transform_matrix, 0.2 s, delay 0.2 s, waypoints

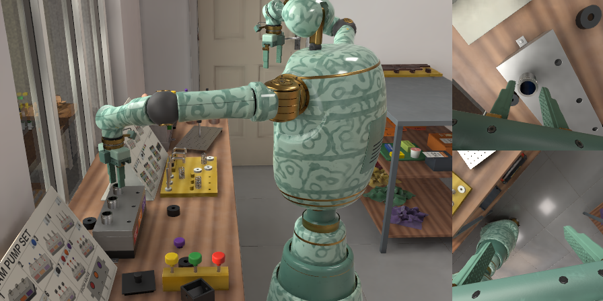R 404 -429 365, 0 0 -100, 0 -100 0, 110. L 552 381 117, 0 1 -100, -97 24 1, 39. Base. Camera -491 1448 807, 48 -80 -37, -86 -51 0
right matrix: 1.000 0.001 0.000 0.404 0.001 -1.000 -0.002 -0.429 0.000 0.002 -1.000 0.365; gripper: 0.110
left matrix: -0.242 -0.970 -0.004 0.552 -0.970 0.242 0.005 0.381 -0.004 0.005 -1.000 0.117; gripper: 0.039
base: 0.000 0.000 0.000

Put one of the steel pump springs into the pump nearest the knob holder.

right matrix: 1.000 0.001 0.001 0.404 0.001 -1.000 -0.002 -0.430 0.001 0.002 -1.000 0.365
left matrix: -0.243 -0.970 -0.001 0.536 -0.970 0.243 0.004 0.349 -0.004 0.002 -1.000 0.127
